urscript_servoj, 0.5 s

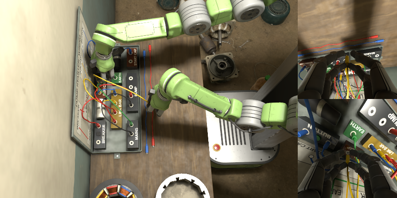R joints -10 43 21 29 158 96 36, 717 -60 95, 21 15 -97, -57 82 1, 11, tips 18 -14 147, 18 13 146, -18 9 146, -18 -8 146. L joints -15 -11 48 87 126 139 39, 506 83 135, 25 -6 -97, 23 97 0, 12, tips 18 14 147, 18 -14 147, -18 -9 146, -18 9 146. Torso joints 752. Base. Camera 513 462 1274, 1 -33 -94, -100 2 -2
servoj([-0.1688, 0.7553, 0.3679, 0.5138, 2.7495, 1.6770, 0.6202]) # right
rq_move(232) # right
set_thumb([0.018, -0.014, 0.147]) # right
set_index([0.018, 0.013, 0.146]) # right
set_middle([-0.018, 0.009, 0.146]) # right
set_ring([-0.018, -0.008, 0.146]) # right
servoj([-0.2688, -0.1856, 0.8327, 1.5099, 2.2020, 2.4272, 0.6756]) # left
rq_move(230) # left
set_thumb([0.018, 0.014, 0.147]) # left
set_index([0.018, -0.014, 0.147]) # left
set_middle([-0.018, -0.009, 0.146]) # left
set_ring([-0.018, 0.009, 0.146]) # left
set_torso([0.752])
set_base([0.000, 0.000, 0.0000])

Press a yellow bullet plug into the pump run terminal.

servoj([-0.1745, 0.7363, 0.3701, 0.5289, 2.7448, 1.6574, 0.6271]) # right
rq_move(229) # right
set_index([0.018, 0.014, 0.147]) # right
set_middle([-0.019, -0.002, 0.142]) # right
set_ring([-0.021, 0.001, 0.142]) # right
rq_move(229) # left
set_middle([-0.019, 0.001, 0.142]) # left
set_ring([-0.022, 0.000, 0.143]) # left
set_base([0.000, 0.000, 0.0001])
